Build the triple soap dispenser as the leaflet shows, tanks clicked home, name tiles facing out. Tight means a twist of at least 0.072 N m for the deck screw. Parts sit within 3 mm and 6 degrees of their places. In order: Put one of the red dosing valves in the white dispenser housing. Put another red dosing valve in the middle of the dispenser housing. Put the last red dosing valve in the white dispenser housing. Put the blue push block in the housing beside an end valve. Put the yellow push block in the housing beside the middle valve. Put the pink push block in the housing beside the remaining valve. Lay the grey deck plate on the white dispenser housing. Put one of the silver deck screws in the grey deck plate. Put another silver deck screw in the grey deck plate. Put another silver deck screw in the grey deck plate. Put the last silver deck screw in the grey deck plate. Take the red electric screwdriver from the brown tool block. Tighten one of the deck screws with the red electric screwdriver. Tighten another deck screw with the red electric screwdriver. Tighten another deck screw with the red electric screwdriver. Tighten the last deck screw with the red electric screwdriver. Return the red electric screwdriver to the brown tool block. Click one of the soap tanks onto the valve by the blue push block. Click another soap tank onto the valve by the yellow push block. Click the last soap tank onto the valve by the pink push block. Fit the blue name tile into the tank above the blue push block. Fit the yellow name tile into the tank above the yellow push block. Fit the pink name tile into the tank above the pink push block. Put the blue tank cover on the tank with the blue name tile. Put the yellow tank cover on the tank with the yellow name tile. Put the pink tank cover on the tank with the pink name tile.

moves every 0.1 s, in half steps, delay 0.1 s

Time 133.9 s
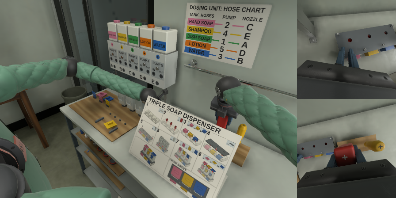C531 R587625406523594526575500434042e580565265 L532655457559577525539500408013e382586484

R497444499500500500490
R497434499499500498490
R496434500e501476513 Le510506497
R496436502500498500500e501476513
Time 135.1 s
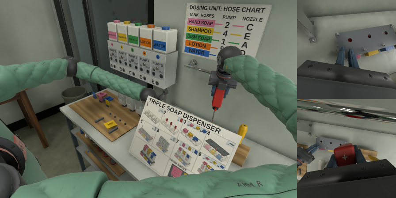C531 R582602428511594532595500469042e579557283 L532655457559577525539500408013e382586484

R494540517500490500500
R496528505
R497508499
hold
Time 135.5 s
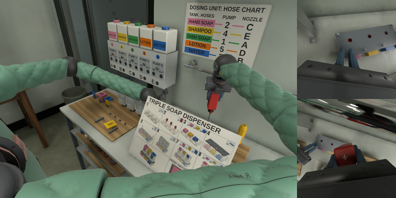C531 R581612434507594533598500478042e579562288 L532655457559577525539500408013e382586484

hold
L497502499
L497506499
L497510499
R497496499
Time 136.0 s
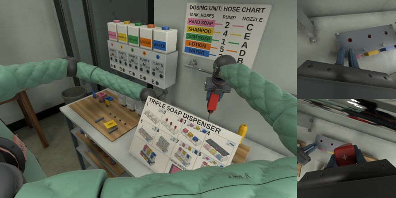C531 R581612434507594533598500478042e579562288 L532655457560576525539500408013e382586484

L497512499
hold
L497514499
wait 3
R497496499500498500500
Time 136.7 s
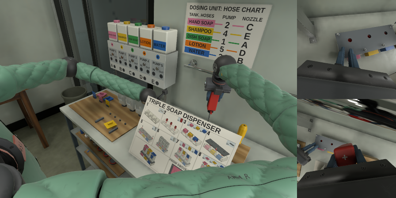C531 R581612434507594533598500478042e579562288 L532655457560576525539500408013e382587484

R496500500 L497512499
R496502500497500499500
R496502500
R496502502
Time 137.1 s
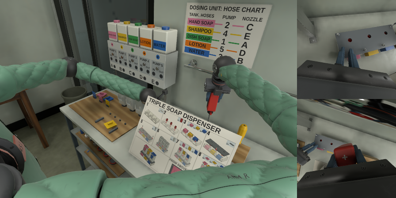C531 R580613434507594532598500479042e578562289 L532655457560576525539500408013e382586484

R496502500
R497500499
R497500499e498502517
Re498500513
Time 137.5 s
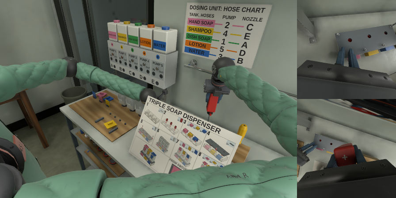C531 R580614434507594532598500479042e578563289 L532655457560576525539500408013e382586484

R497496499
hold
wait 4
R498498501
R498502501
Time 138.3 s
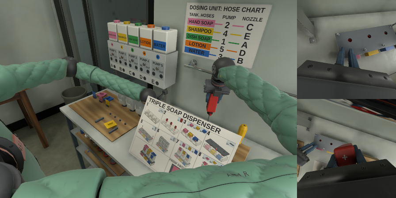C531 R580614434507594532598500479042e578562289 L532655457560576525539500408013e382586484

R496508500500500500500
R497510499
R497512499
R498514501
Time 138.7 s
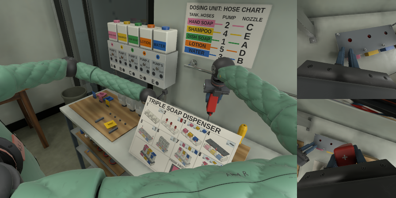C531 R580614434508594532598499479042e578562289 L532655457560576525539500408013e382586484

L499514498
hold
hold
R497514499
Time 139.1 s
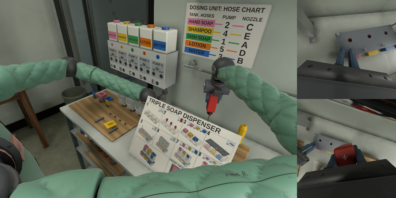C531 R580615434508594532598499479042e578562290 L532655457560576525539500408013e382586484

hold
R498514501
R498514501
L497512499
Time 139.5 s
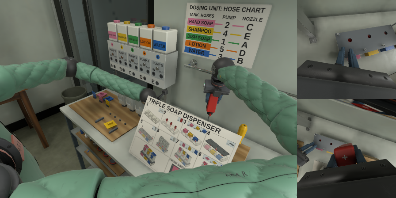C531 R580615434508594532598499479042e578562290 L532655457560576525539500408013e382586484

hold
hold
hold
R497514499
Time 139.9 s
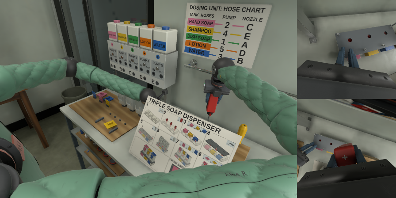C531 R580615434507595532598499479042e578562290 L532655457560576525539500408013e382586484

hold
hold
hold
hold
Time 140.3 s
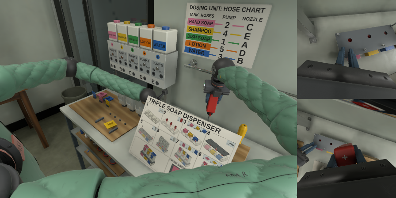C531 R580615434508594532598499479042e578562290 L532655457560576525539500408013e382586484

hold
R497514499
hold
hold
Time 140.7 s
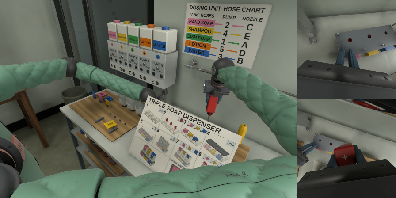C531 R580615434508594532598499479042e578563290 L532655457560576525539500408013e382586484

hold
R498514501
hold
hold
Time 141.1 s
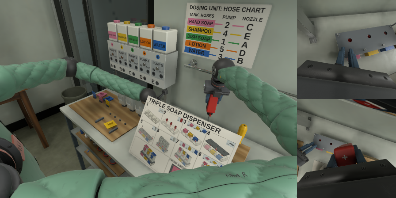C531 R580615434507594532598500480042e578563290 L532654457560576525539500408013e382586484

hold
hold
hold
hold
hold
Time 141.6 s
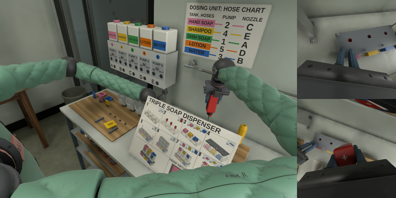C531 R580616434506594532598500482043e578563290 L532654457560576525539500408013e382586484

R500514500
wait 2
R500510500500502500500
R497504499500498500500
R497496499500496500500
R497486499500494500500
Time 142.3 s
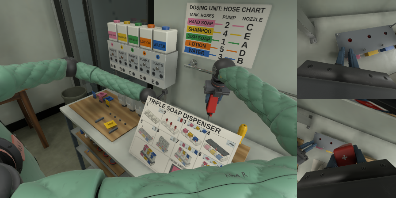C531 R580616434506595532599500483043e578563290 L532654457560576525539500408013e382586484

R497474499
R493462499 L497512499
R474458498500502500500
R453458498500504500500
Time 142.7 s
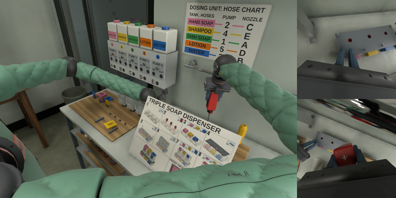C531 R579611434505595532599500485043e578561289 L532654457560576525539500408013e382586484

R427470499500508500500
R406488499500510500500
R410508499500510500500
R428522498501508502500
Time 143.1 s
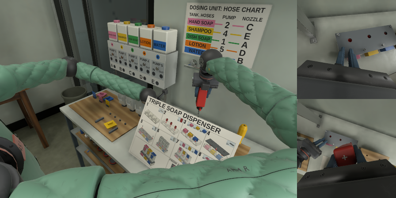C531 R563607434507594532598500479043e578559291 L532654457560576525538500408013e382586484

R461526499501504502500
R484520500
R495508498
hold
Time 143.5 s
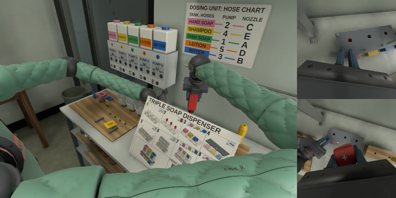C531 R555612434507594532597501476043e578561292 L532654457560576525538500408013e382586484

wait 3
R499496498
hold
R499498498
hold
hold
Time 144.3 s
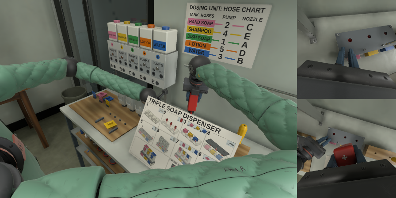C531 R555613433507594532597501476043e578561292 L532654457560576525538500408013e382586484

hold
R498496501
R498500501500502500500
R498504501
R497506499
R497504499
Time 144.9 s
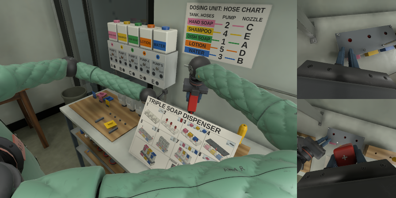C531 R556614434507594532597501476043e578562292 L532654457560576525538500408013e382586484

R497502499
R497496499
hold
hold
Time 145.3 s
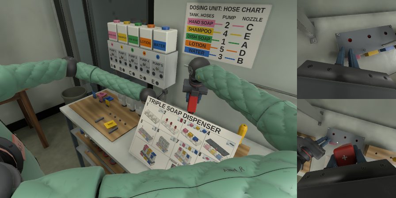C531 R555614434507594532597501476042e578562292 L532654457560576525539500408013e382586484

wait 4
R499500498
R499504498
R498508501
R498512501
hold
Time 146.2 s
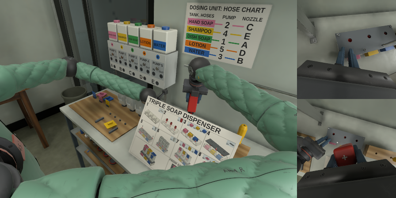C531 R555614434507594532597501476042e578562292 L532654457560576525539500408013e382586484

R500514500 L499514498
hold
hold
hold
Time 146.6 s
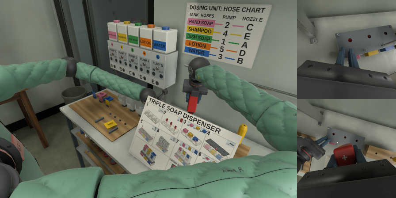C531 R555614434507594532597501476042e578563292 L532654457560576525539500408013e382586484

hold
R497514499
hold
hold
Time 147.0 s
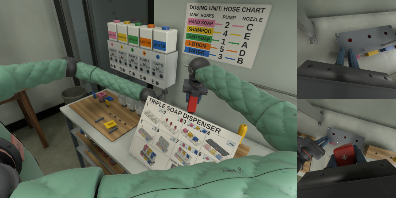C531 R555615434507594532597501476042e578563292 L532654457560576525539500408013e382586484

R500512500
hold
hold
R497512499
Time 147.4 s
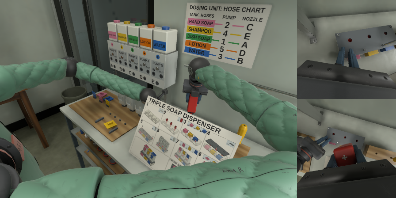C531 R555615434507594532597501476042e578563292 L532654457560576525539500408013e382586484

hold
R500514500
R500512500
hold
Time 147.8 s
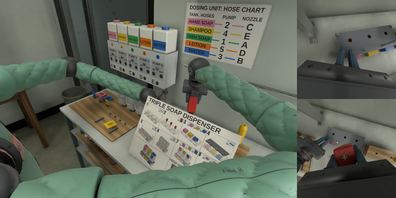C531 R555615434507594532597501476042e578563292 L532654457560576525539500408013e382586484

hold
R498514501
L497512499
hold
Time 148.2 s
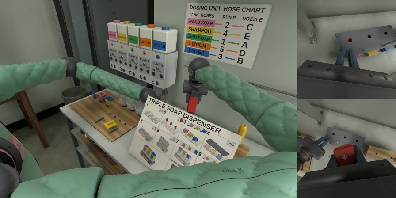C531 R555615434507594532597501476042e578563293 L532654457560576525539500408013e382586484

R499512498
hold
hold
R497512499
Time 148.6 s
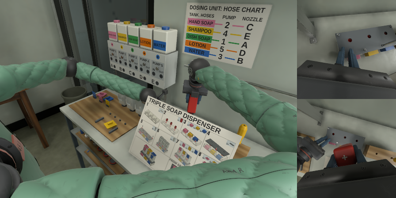C531 R555615434507594532597501476042e578563292 L532654457560576525539500408013e382586484

hold
L499512498
hold
L499514498
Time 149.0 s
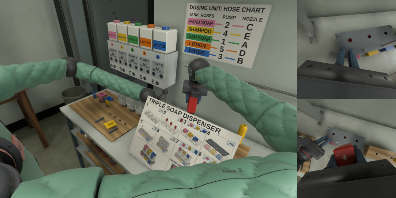C531 R555615434507594533597501476042e578563292 L532655457560576525539500408013e382586484

R500514500
hold
hold
hold
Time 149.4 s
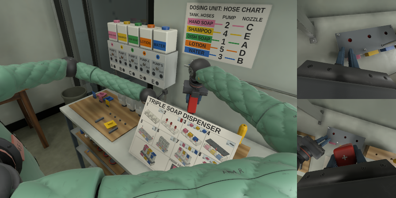C531 R555616434506594533598501478043e578563292 L532655457560576525539500408013e382586484

R497508499500500500500
R497502499500496500500
R497494499500494500500
R498484501500494500500 L496512497
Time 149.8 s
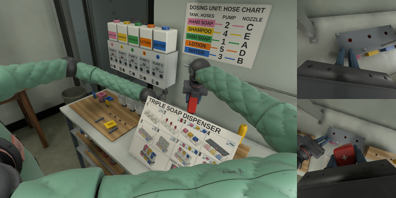C531 R555616434506594533598501480042e578563292 L532655457560576525539500408013e382586484

R498472501
R495464503
R487460521
R477460549500502500500
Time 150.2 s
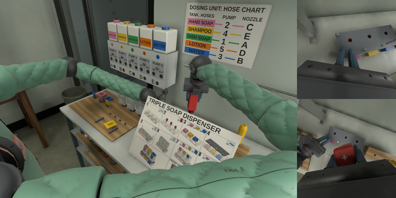C531 R555612434505594533598501482042e578562292 L532655457560576525539500408013e382586484

R462470580500504500500 L497512499
R455482600499506498500
R451494607499506498500
R453502601502506499500 L497514499
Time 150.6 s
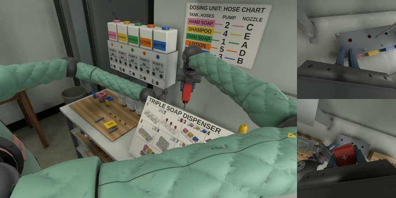C531 R548606450506595532598501480042e574559310 L532655457560576525539500408013e382586484

R459514584502506499500
R472520561
R484522536
R493518516
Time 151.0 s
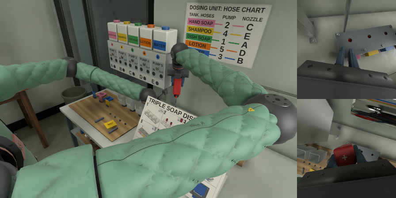C531 R540609469508595532597500476042e567560329 L532655457560576525539500408013e382586484

R498508501
L498512496
hold
L499512498
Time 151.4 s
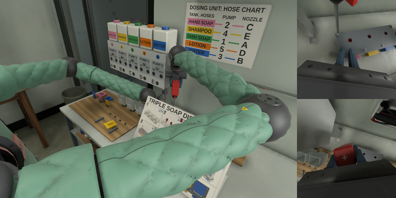C531 R539612472508594532597500476042e566561331 L532655457560576525539500408013e382586484

R499496498
hold
R501498497
hold
L499514498
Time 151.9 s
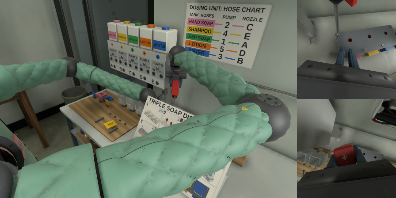C531 R539612472508594532597500476042e566562331 L532655457560576525539500408013e382586484

R500494496
hold
L499512498
R499498498501502502500
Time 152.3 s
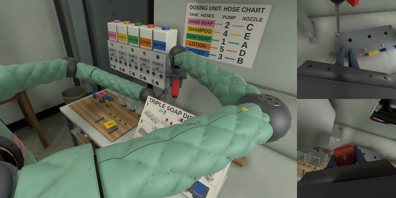C531 R539612472508594532597500476042e566562331 L532655457560576525539500408013e382586484

R499504498
R501506497
R501506497
R501504497
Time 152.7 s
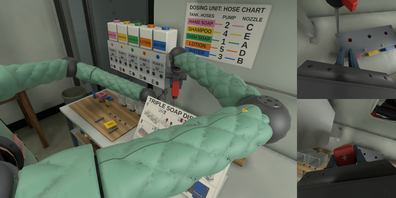C531 R539614472507594532597501475042e566562331 L532655457560576525539500408013e382586484

R498504496
R499496498 L499514498
hold
hold
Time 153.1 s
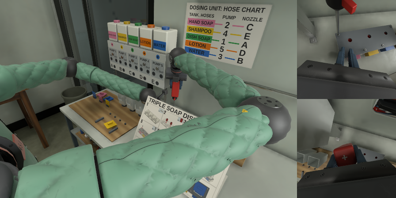C531 R539614472507594532597501475042e566563331 L532655457560576525539500408013e382587484

hold
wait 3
R501502497
R499506498
R499510498
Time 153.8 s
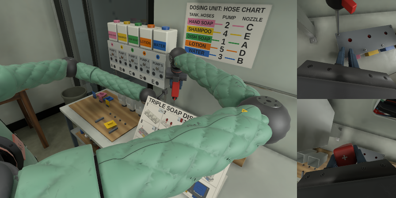C531 R539614472507594532597501475042e566563331 L532655457560576525539500408013e382587484

R499512498
hold
R501514497
hold
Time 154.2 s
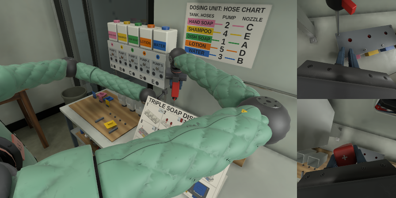C531 R539615472507594532597501475042e566563331 L532655457560576525539500408013e382587484

hold
hold
R499514498
hold
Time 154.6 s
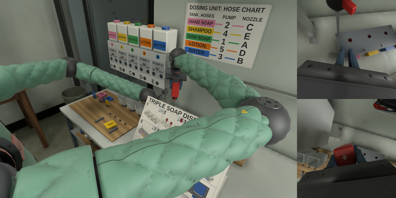C531 R539615471507594533597501475042e566563331 L532655457560576525539500408013e382587484

R499514498
L499512498
hold
hold
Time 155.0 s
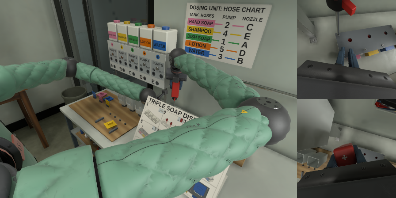C531 R539615471507594533597501475042e566563331 L532655457560576525539500408013e382587484

hold
R499514498
hold
L499514498
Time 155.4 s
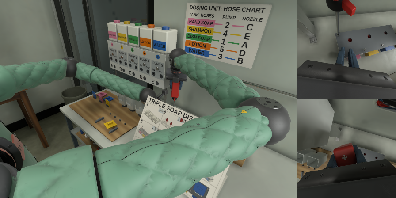C531 R539615471507594533597501475042e566564331 L532655457560576525539500408013e382587484

hold
hold
hold
R499514498
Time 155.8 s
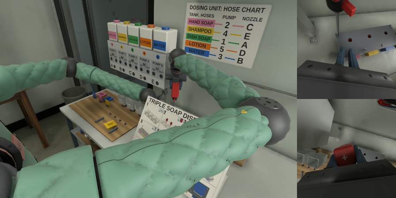C531 R539615471507594533597501475042e566564331 L532655457560576525539500408013e382587484

hold
hold
hold
R502514499
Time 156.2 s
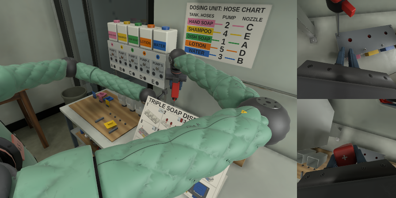C531 R539615471508594533597501475042e566564331 L532655457560576525539500408013e382587484

hold
R499514498
hold
hold
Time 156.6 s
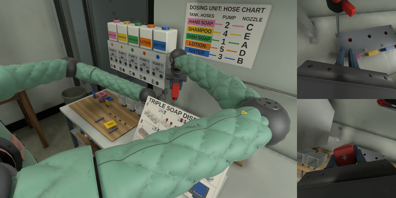C531 R539616471507594533597501477042e566564331 L532655457560576525539500408013e382587484

hold
hold
hold
hold
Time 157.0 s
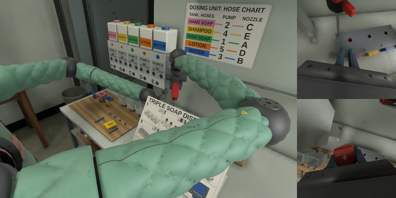C531 R539616471507594533597501477042e566564331 L532655457560576525539500408013e382587484

hold
hold
R499508498498498501500
R499504498498494501500
R499496498500492500500
